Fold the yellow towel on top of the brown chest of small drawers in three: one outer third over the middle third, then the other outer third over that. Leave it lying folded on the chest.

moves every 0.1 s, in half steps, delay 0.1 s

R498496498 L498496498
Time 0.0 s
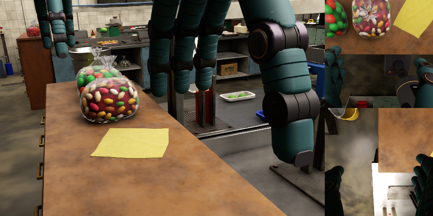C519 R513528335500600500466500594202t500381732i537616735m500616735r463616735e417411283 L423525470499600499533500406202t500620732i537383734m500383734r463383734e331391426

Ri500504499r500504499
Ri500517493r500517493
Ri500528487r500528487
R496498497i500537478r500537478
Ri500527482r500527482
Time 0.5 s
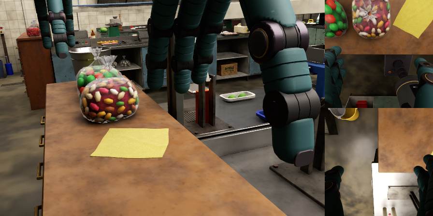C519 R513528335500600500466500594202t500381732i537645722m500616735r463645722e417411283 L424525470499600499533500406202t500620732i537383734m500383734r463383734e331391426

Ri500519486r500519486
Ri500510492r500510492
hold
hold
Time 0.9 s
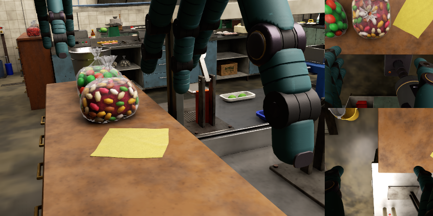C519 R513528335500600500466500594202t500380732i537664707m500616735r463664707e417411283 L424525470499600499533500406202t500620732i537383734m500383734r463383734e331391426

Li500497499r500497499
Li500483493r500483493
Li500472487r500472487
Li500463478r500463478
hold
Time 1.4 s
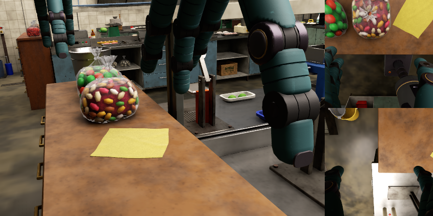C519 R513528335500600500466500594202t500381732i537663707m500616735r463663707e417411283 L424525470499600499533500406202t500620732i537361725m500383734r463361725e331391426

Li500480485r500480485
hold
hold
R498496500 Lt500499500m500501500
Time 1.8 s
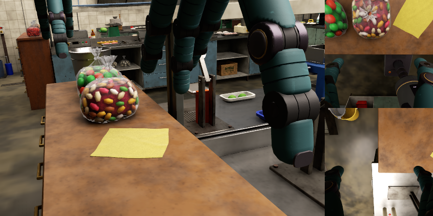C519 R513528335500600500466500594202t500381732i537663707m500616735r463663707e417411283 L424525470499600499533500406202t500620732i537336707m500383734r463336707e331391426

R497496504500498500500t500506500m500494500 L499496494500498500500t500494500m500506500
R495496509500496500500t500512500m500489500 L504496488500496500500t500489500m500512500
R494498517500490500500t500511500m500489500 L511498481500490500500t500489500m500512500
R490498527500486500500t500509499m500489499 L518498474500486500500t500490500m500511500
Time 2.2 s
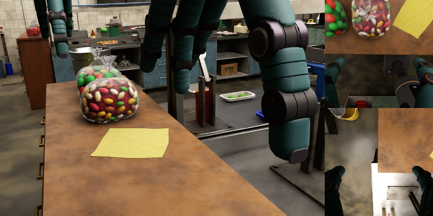C519 R513528337500600500464500593190t500389732i537663707m500607735r463663707e418411284 L424524468499600499535500406190t500611732i537336706m500393735r463335706e332391426

R488500541500480500500t500507499m500489499 L525496463500480500500t500493500m500511500
R487502551500476498500t500506500m500489500 L530496456500476500500t500494500m500511500
R484506560500472498500t500507500m500488500 L537496449500472498500t500494499m500511499
R481510566500468500500t500507500m500487500 L544498445500470498500t500493499m500511500
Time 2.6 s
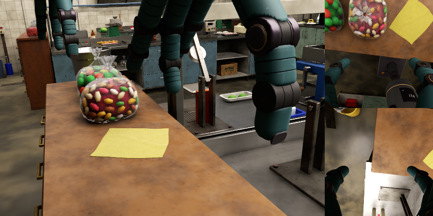C519 R511528346500600500450500587167t500398732i537663707m500594735r463663707e419413288 L430525461499600499550500414167t500602733i537335706m500407735r463335706e336391423

R480516572500466500500t500508500m500488500 L550496444500468498500t500492499m500512500
R482522574502466500500t500508500m500488500 L553496449500468500500t500492500m500513500
R482526574502468500500t500509500m500488500 L555498453500468500500t500491500m500512500
R480530572502468500500t500509500m500488500 L556500461500468498500t500491500m500512500
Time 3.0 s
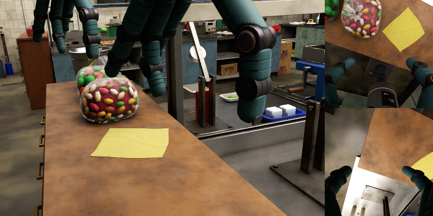C519 R507533361499600499430500571143t500407732i537663707m500578734r463663707e422417295 L441524450499600500570500428143t500593732i537335706m500422734r463335706e345393418

R480532574502466498500t500510500m500488500 L559506468500468498500t500490500m500512500
R480530574502466498500t500510499m500488500 L564512474500466498500t500490500m500512500
R480530574502466498500t500510500m500488500 L569522481500466498500t500490500m500512500
R480532572500466498500t500510500m500488500 L572532488500468498500t500490500m500512500
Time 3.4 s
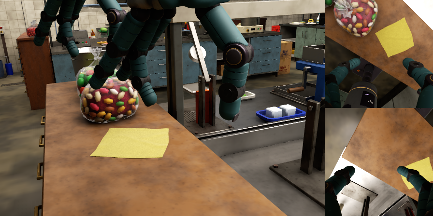C519 R503541379500600500413500549114t500419732i537663707m500562734r463663707e425422303 L457528444499600500588501452115t500581732i537335706m500438734r463335706e358397413

R480534572502466498500t500511500m500488500 L573540496501468496500t500490500m500512500
R480532574502466500500t500511500m500488495 L576546502501468496500t500490500m500512496
R482532572502466500500t500510500m500488488 L578548509501468496500t500490500m500512488
R480530574502466498500t500512500m500489481 L581550513503468496500t500488500m500511482
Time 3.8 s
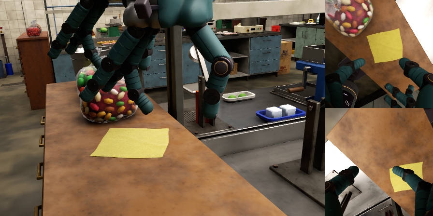C519 R499548393499600499404499528090t500430732i537663708m500548731r463663708e428430313 L471536444498600499596502472091t500571732i537335706m500452732r463335706e375409411

R480532570502468498500t500512500m500489482 L582550519503468496500t500488500m500511481
R481530566502470498500t500512500m500490488 L578550519503470494500t500488500m500510488
R484532556502474498500t500512497m500490495 L568550519501474494500t500488498m500510494
R486532546502478498500t500512490m500491499 L556548516501478494500t500488492m500509499
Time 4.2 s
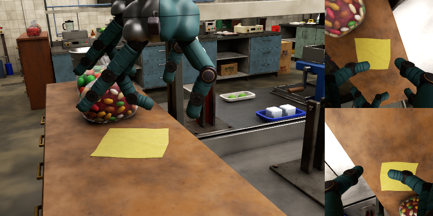C519 R496555408499600499400499505062t500443732i537663708m500533711r463663708e430437323 L488547448498600499600502495063t500558732i537335706m500467711r463335706e391426410

R489530533502484498500t500512485m500494500 L542548516503484494500t500488486m500511500
R491528525502490500500t500511481m500495500 L531548508503488494500t500489482m500505500
R494526513502494500500t500512485m500495500 L515546506t500489483m500505500
R495524505t500509491 L506542503503498496500t500490489
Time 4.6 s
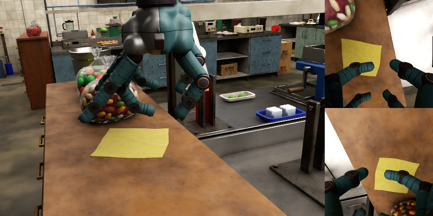C519 R494563415499600499400499493034t500462711i537663708m500524711r463663708e431443328 L497559451498600499600502507034t500539713i537335706m500477711r463335706e399437411

R498518500502498498500t500507497 L500536500t500493495
R498512498t500505500 L498528498t500495499
R499504496t500504501 L498518498t500496501
R497502495t500506500 L498508498t500496501
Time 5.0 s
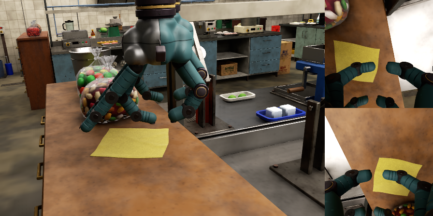C519 R494566416500600500400500492025t500468708i537663708m500522711r463663708e431444328 L498566451499600500600501507025t500532707i537335706m500479711r463335706e400440411

Rt500506500 L496500497500500498500t500494501
Rt500505500 Lt500494500
Rt500501499i500499500m500496498r500499500 Lt500499500
Rt500501500i500501499m500499500r500501499 L498496498t500499499i500502501m500503498r500502501
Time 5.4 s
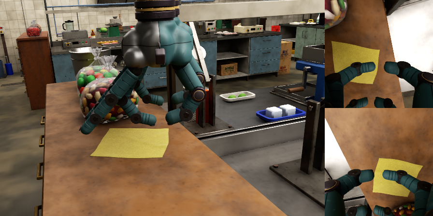C519 R494567416500600500400500492019t500474708i537663708m500522711r463663708e431444328 L498567451500600500600500507019t500526708i537335706m500479711r463335706e400439411

Rt500501499i500501499m500497499r500501499 Lt500498500i500501500m500500499r500501500
Rt500502500i500506494m500502501r500506494 Lt500499499i500501500m500502499r500501500
Ri500505495r500505495 L497496495t500497499i500506505m500503499r500506505
R497494495 L495494495t500498500i500498499m500499501r500498499
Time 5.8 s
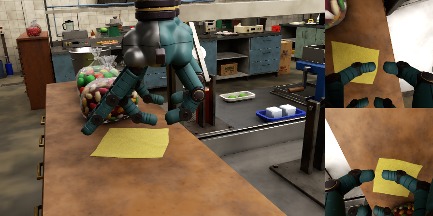C519 R494567416500600500400500492017t500475708i537660710m500520710r463660710e431444328 L498567451500600500600500507017t500525707i537338707m500480710r463338707e400439411

Ri500506494r500506494 L497492495
hold
hold
hold
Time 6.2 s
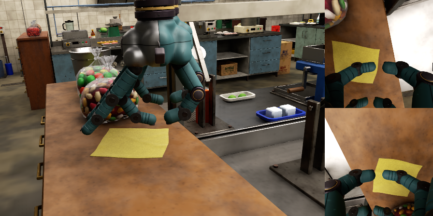C519 R493567415500600500400500492017t500476708i537660710m500521711r463660710e431444327 L497566451500600500600500507016t500524708i537335706m500479710r463335706e400439411

R498508498 L496508497
R496530499 L494532497
R494552499 L492550497
R496556501 L492554497
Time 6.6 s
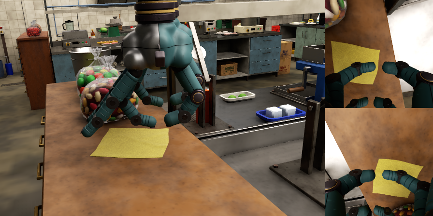C519 R493571416500600500400500492017t500476708i537660710m500521711r463660710e432447329 L497571451500600500600500507016t500524708i537335706m500479710r463335706e401441411

R496550501 L492548497
R494542501 L492542497
R492538499 L492536497
R496532497 L494530497
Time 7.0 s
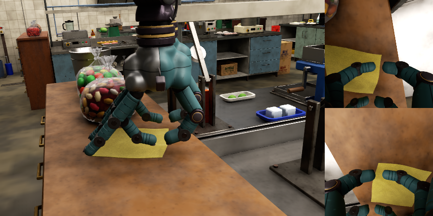C519 R492583416500600500400500492017t500476708i537660710m500521711r463660710e434452330 L496583451500600500600500507016t500524708i537335706m500479710r463335706e403445412

R499522496 L496524497
R499516496 L498514498
R498512498 L500506498
R498508498r500506494 L498502498
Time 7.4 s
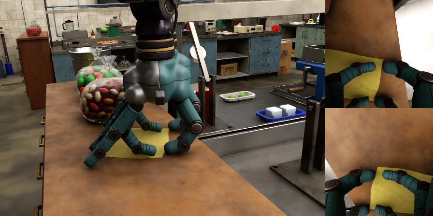C519 R492587416500600500400500493017t500476708i537660710m500521710r463661710e434454331 L496587451500600500600500507016t500524708i537335706m500479710r463335706e404447412

R496506497r500507493
R496502497r500508493 L498500498m500499501
Rr500508492 Lm500498501
Rm500501502r500504496
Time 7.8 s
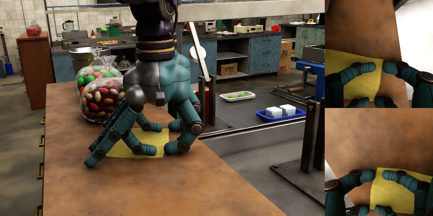C519 R492587416500600500400500493016t500476707i537660710m500521710r463665706e434454331 L496587451500600500600500507015t500524707i537335706m500480710r463335706e404447412

Rt500499501r500498501 L498500498t500501501m500498502
Rr500497503
Rm500502502 Lm500498502
Rt500499501
hold
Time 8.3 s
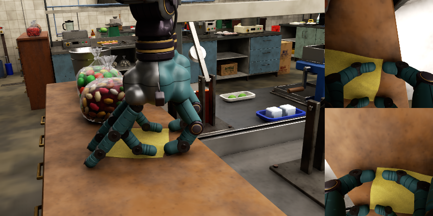C519 R492587416500600500400500493016t500476707i537660710m500520710r463665706e434453331 L496587451500600500600500507016t500524708i537335706m500479710r463335706e404447412

Rt500505501i500504496m500496502 Lt500495500m500504501
Rm500496501
Rt500505500m500496501 Lm500504501
Rt500504500m500496501 Lt500496500m500504501
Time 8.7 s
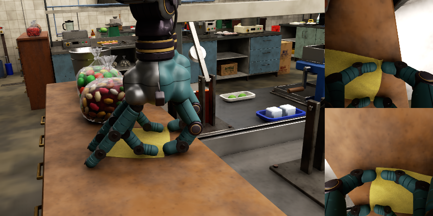C519 R493587416500600500400500493007t500481708i537660711m500516710r463664706e434453331 L496587451500600500600500507007t500519707i537335706m500484710r463335706e404447412

Rt500503500m500496501 Lm500504501
Rt500503500m500496501 Lt500497500m500504501
Rt500504500m500496501 Lt500496500m500504501
Rt500504500m500496501 Lt500496500m500504501
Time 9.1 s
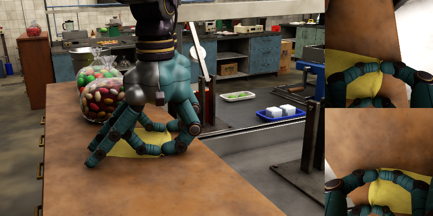C519 R492587416500600500400500493000t500484708i537660711m500511710r463664706e434454331 L496587451500600500600500507000t500516708i537335706m500489710r463335706e404447412

Rm500496501 Lt500496500m500504501
Rt500500499m500499500 Lt500500499m500501500
Rt500503498i500502498m500496498r500495504 Lt500498498i500503502m500503498r500503502
Rt500504498i500495504m500494497r500490508 Lt500496498i500508507m500506497r500508507
R501496494499500506500i500491508r500490508 L503494494499500506500i500510508r500510508
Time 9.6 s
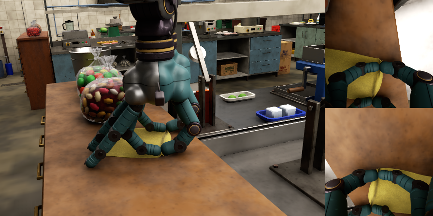C519 R492587416500600500400500493000t500484708i537659712m500510710r463661709e434454331 L496587451500600500600500507000t500516708i537338708m500490710r463338708e404447412

R510482487498500516500i500489509r500490508 L510480487498500516500i500510508r500510508
R520474474500500518500i500490507r500490507 L518474474499500520500t500496498i500510508r500510508
R526478461500500512500i500493505r500489507 L522480461i500510507r500510507
R523486451i500494504r500489507 L523488449i500511507r500511507
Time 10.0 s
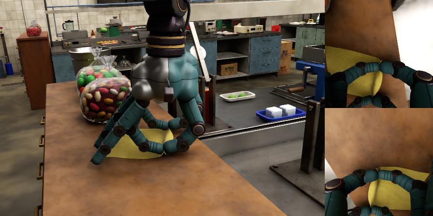C519 R495584413490600499401490493000t500484708i537646722m500510711r463648719e437459330 L499584448490600499599510507000t500515708i537349718m500490711r463349717e409457409

R523488449i500494504r500489507 L523488449i500511507r500511507
R522490455r500489506 L520490454500500500500i500511506r500511507
R519494464r500489506 L517494466i500511506r500511506
R513494478i500498501r500489506 L511496479i500510505r500510506
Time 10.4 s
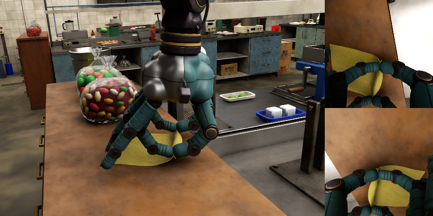C519 R501583403489599500401489492000t500484708i537640726m500510711r463633728e439458324 L504583437489599500599511508000t500515708i537365727m500490711r463365727e411461405

Rr500491504 L503496490i500510505r500508504
Ri500498501 Lr500507503
Ri500497501 Li500505502r500503501
Lr500503501
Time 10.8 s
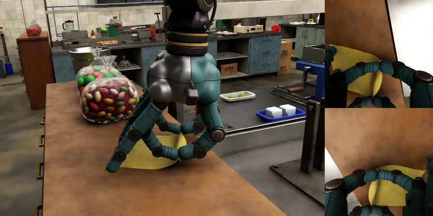C519 R502583402489599499401489493000t500484708i537637727m500510711r463624732e439458323 L505583436489599499599511507000t500515708i537374732m500490711r463374732e411462404

Ri500496502 L498496498
R498498498i500494503
hold
R496496499i500496502
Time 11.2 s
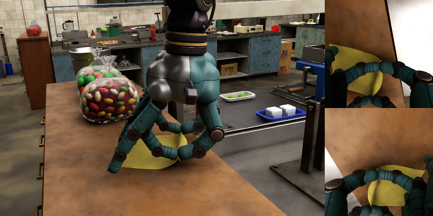C519 R502583402489599499401489493000t500484708i537631730m500510711r463624732e439458323 L505582436489599499599511507000t500515708i537376732m500490711r463375732e411462404

R496496499i500497501
Ri500497501
Ri500497501
Ri500497501
R496496499 L494496497
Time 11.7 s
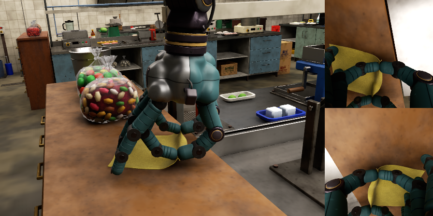C519 R502583402490599499401489493000t500484708i537626732m500510711r463624732e439458323 L505582436489599499599511507000t500515708i537376732m500490711r463375732e411462404

R488488500 L486490500
R478480501 L478480501
R466474501500500498500 L466474501500500498500
R457478502501500496500 L460474501501500496500
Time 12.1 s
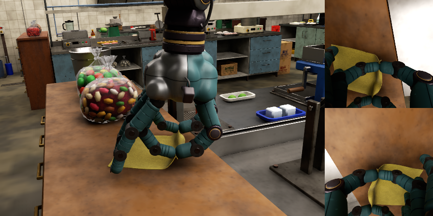C519 R499581403490599499401490493000t500484708i537624732m500510711r463624732e438454322 L502581437490599499599510507000t500515708i537376732m500490711r463375732e409454404

R455484502501500496500 L453482504501500496500
R455494502501500496500 L453492504501500496500
R457504504 L457504504
R459508504 L461510503
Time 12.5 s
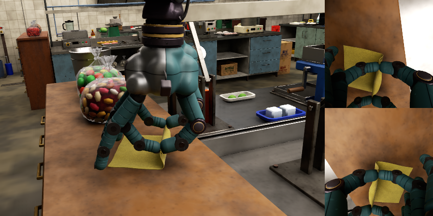C519 R490579403494600500400494493000t500484708i537624732m500510711r463624732e435445320 L494579437494600500600506507000t500515708i537376732m500490711r463375732e403441404

R467512504 L467512504
R474514500 L473512502
R482512500 L482510502
R488508498 L488508498
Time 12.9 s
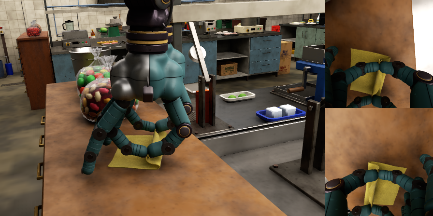C519 R484582404493600500400493493000t500484708i537624732m500510711r463624732e435444320 L488582438493600500600507507000t500515708i537376732m500490711r463375732e401438404

Rt500501498i500509496m500498498r500509496 Lt500499498i500491496m500502498r500492496
Rt500496499i500525486m500505499r500526486 Lt500504499i500478488m500495499r500478488
Rt500492500i500529483m500510500r500531482 Lt500508500i500466479m500490500r500464477
Ri500525484m500511501r500525483 Lt500508500i500474483m500489500r500471480
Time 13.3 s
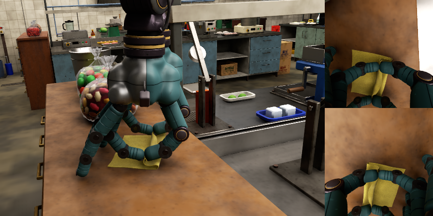C519 R483583404493600500401493493001t500483707i537641724m500512710r463641724e435445320 L487583438493600500599507508001t500517707i537361725m500488710r463361725e402439404

Ri500518486r500517486 Li500482486m500493501r500482486
Rm500503500 Li500491492
hold
Rt500499500i500503497
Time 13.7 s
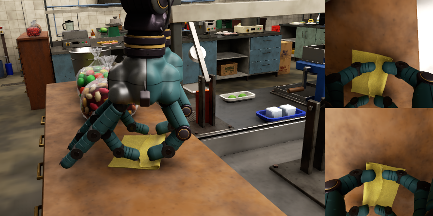C519 R483583404493600500401493493016t500477708i537662709m500521711r463663707e435445320 L487583438493600500599507508016t500524707i537337708m500479711r463337707e402439404

Rr500501500
Ri500503497
hold
hold
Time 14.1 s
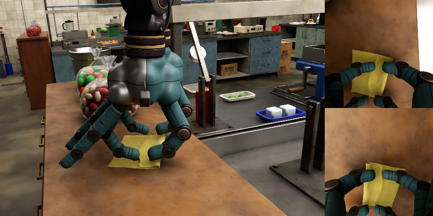C519 R483583404493600500401493493017t500476708i537661710m500521710r463665706e435445320 L487583438493600500599507508016t500524707i537336706m500479711r463336707e402439404

hold
hold
hold
R499496496
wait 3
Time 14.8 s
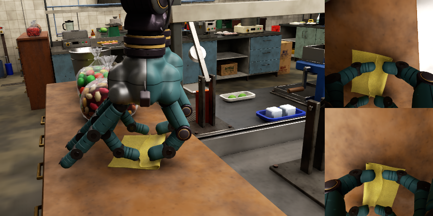C519 R483583404493600500401493493017t500476708i537661709m500521710r463664707e435444320 L487583438493600500599507508016t500524707i537336706m500479711r463336707e402439404

R496482499500502500500 L494484499500502498500
R490470501500504498500 L488470500500506498500
R474462500499508496500 L476462501501510496500
R457468502499514494500 L460466501499512496500
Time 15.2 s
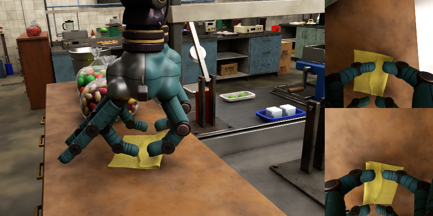C519 R481579404494600500400494496017t500476708i537661709m500521710r463664707e433440319 L485579439494600500600506503016t500524707i537336706m500479711r463336707e399433404

R445476505499516494500 L445476505499514494500
R439484506499514494500 L438484508501514494500
R441492506499512496500 L439492506501512496500
R447496505500510498500 L447496503498510498500
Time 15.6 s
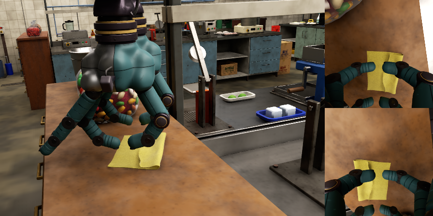C519 R470576406499600500400499507017t500476708i537661709m500521710r463664707e426430320 L473576440500600501600500493016t500524707i537336706m500479711r463336707e389421406

R464500501500506500500 L463498503500508500500
R480500499500504500500 L480498501500506502500
R492498499 L492498499
hold
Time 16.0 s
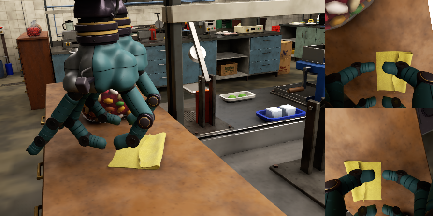C519 R465576406501600500401501511017t500476708i537661709m500521710r463664707e424427320 L468576440501600500599499489016t500524707i537336706m500479711r463336707e386418408

hold
hold
R496498497 L496498497
R498512500 L496512499
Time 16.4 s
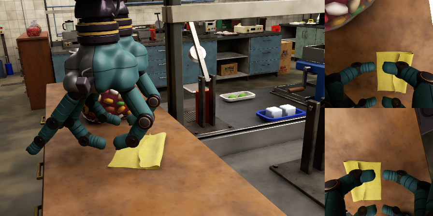C519 R465576406500600500401500511017t500476708i537661709m500521710r463664707e424428320 L468577440500600500599500489016t500524707i537336706m500479711r463336707e386419408

R500528502 L497526504
R500536502 L499534506
R500532502 L499532506
R498526500 L498526500
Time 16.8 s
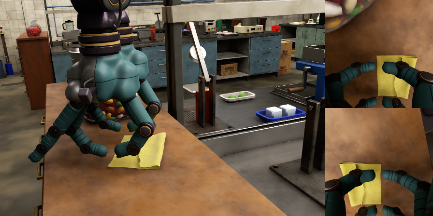C519 R465584407499600500401499511017t500476708i537661709m500521710r463664707e426432323 L468583442499600500599501489016t500524707i537336706m500479711r463336707e389423409

R498520498 L496520497
R497516495 L497514495
R497512495 L498510498
R498508498 L500506498
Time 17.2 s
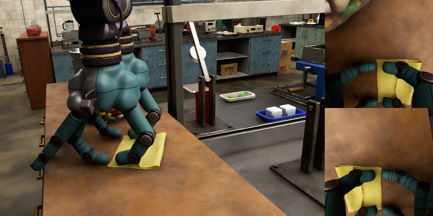C519 R465587407500600500401500511016t500477707i537661709m500521710r463664707e427433324 L468587442500600500599500489016t500524707i537336706m500479710r463336707e391425410

R498504498
L498502498t500501501
R498502498m500501501 Lt500501502
Rt500498502
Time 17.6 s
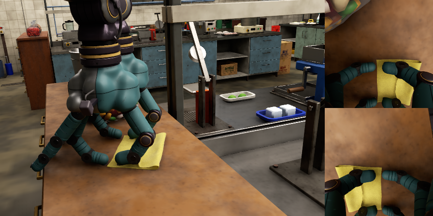C519 R465587407500600500401500511016t500477707i537661709m500521710r463664707e427434324 L468587442500600500599500489016t500523707i537336706m500479710r463336707e391425410

Lm500499501
Rm500501502
Rt500498503 L498502498t500502502
Rt500501502i500503497m500499501 Lt500498502m500502501
Rt500504501m500496501 Lt500496501m500504501
Rm500495500 Lm500505500
Rt500504500m500495500 Lt500496500m500505500
Rt500503501m500495501 Lm500505500
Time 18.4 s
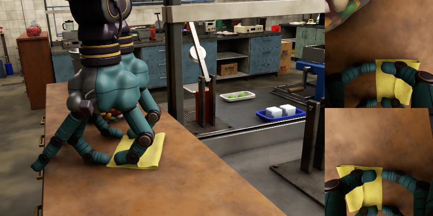C519 R465587407500600500401500511008t500481707i537660710m500517710r463664707e427434324 L468587442500600500599500489008t500519707i537336706m500483710r463336707e391425410

Rm500496501 Lt500497501m500504501
Rt500503501m500496501 Lt500497501m500504501
Rt500503501m500495500 Lt500497501m500504501
Rt500503501m500495500 Lt500497500m500505500
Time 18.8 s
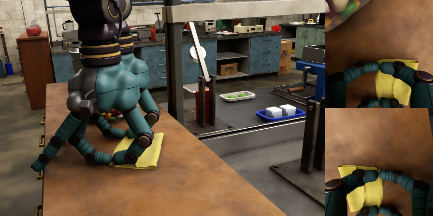C519 R465587407500600500401500511000t500484707i537660710m500512710r463664707e427433324 L468587442500600500599500489000t500515707i537336706m500488710r463336707e391425410

Rt500503501m500495501 Lt500497501m500505500
Rt500503501m500495501 Lt500501501m500505500
Rt500499500m500498499 Lt500499499i500501502m500503498r500501501
Rt500502498i500501499m500495497r500496503 Lt500497498i500507506m500506496r500508507
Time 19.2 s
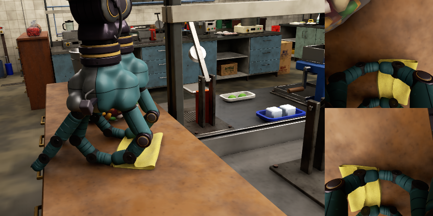C519 R465587407500600500401500511000t500486708i537660710m500509712r463664707e427433324 L468587442500600500599500489000t500515708i537336706m500490711r463336707e391425410

Rt500504498i500494505m500494496r500490509 Li500510508r500510508
R501500496i500490508r500490508 L498500498i500510508r500510508
R505488497499500504500i500489509r500490508 L505486497501500504500i500510508r500510508
R513474496501500506500i500489508r500490508 L511472495501500506500i500510508r500510508
